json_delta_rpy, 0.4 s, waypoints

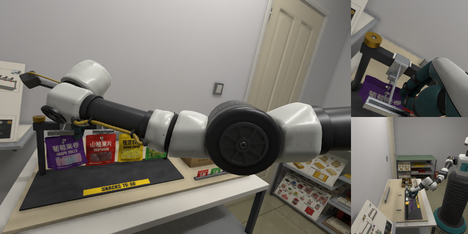R 746 -330 1024, 20 -7 -98, 54 -82 17, 0, tips 15 41 125, 24 52 126, 6 54 125, -10 42 56, -22 42 51. Base. Camera 394 64 1230, 16 -96 -24, -97 -20 14

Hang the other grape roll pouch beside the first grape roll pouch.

{"arm": {"position": {"x": -0.2, "y": 0.4, "z": 2.4}, "thumb": {"thumb_x": 0.1, "thumb_y": -1.1, "thumb_z": 0.0}, "index": {"index_x": 0.0, "index_y": 1.0, "index_z": 0.0}, "middle": {"middle_x": 0.0, "middle_y": 1.0, "middle_z": 0.0}, "ring": {"ring_x": 0.0, "ring_y": -0.8, "ring_z": -0.2}, "little": {"little_x": 0.7, "little_y": -0.8, "little_z": 0.5}}, "base": {"forward": 0.1, "left": 0.0, "turn_left": 0.0}}
